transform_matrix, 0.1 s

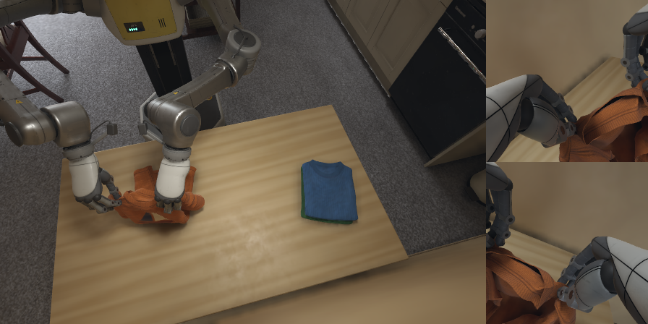R 809 -136 202, 11 14 -98, 98 -19 8, 0, tips 18 45 133, 24 60 135, 7 62 135, -11 55 132. L 844 5 206, 2 -18 -98, -95 30 -7, 0, tips 18 -49 132, 25 -63 136, 7 -60 136, -12 -55 132. Base. Camera 1106 146 871, -44 11 -89, 23 97 0
right matrix: 0.176 0.979 0.105 0.809 0.971 -0.190 0.142 -0.136 0.159 0.077 -0.984 0.202; gripper: 0.000; thumb: 0.018 0.045 0.133; index: 0.024 0.060 0.135; middle: 0.007 0.062 0.135; ring: -0.011 0.055 0.132
left matrix: -0.304 -0.952 0.019 0.844 -0.939 0.297 -0.177 0.005 0.163 -0.071 -0.984 0.206; gripper: 0.000; thumb: 0.018 -0.049 0.132; index: 0.025 -0.063 0.136; middle: 0.007 -0.060 0.136; ring: -0.012 -0.055 0.132
base: 0.000 0.000 0.000

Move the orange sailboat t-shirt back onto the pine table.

right matrix: 0.176 0.979 0.101 0.815 0.972 -0.189 0.142 -0.138 0.158 0.073 -0.985 0.196; gripper: 0.001; thumb: 0.019 0.059 0.128; index: 0.023 0.049 0.131; middle: 0.006 0.056 0.133
left matrix: -0.304 -0.952 0.018 0.851 -0.939 0.297 -0.173 0.003 0.159 -0.069 -0.985 0.200; thumb: 0.019 -0.063 0.126; index: 0.023 -0.048 0.130; middle: 0.006 -0.053 0.132
